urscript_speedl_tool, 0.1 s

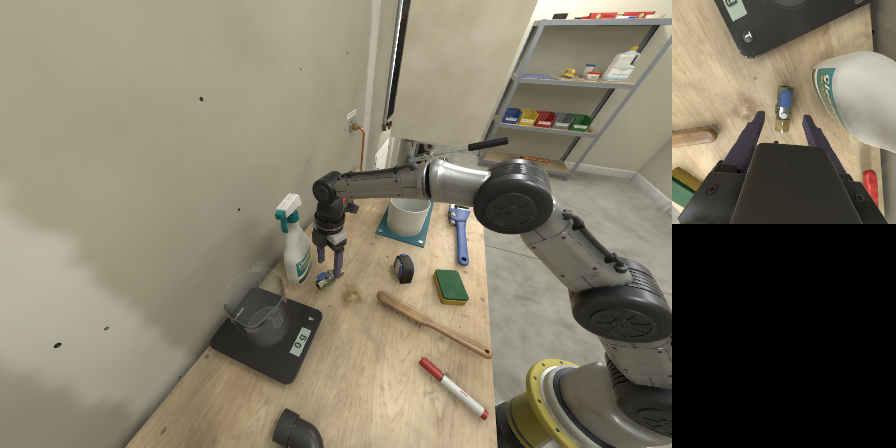R -19 481 385, -3 100 -3, -65 0 76, 56. Camera 555, 0 65 76, 100 0 0

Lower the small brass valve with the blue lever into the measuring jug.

speedl(in_tool([-0.003, 0.000, 0.045, 0.00, 0.00, 0.00]), a=5)
rq_move(77)
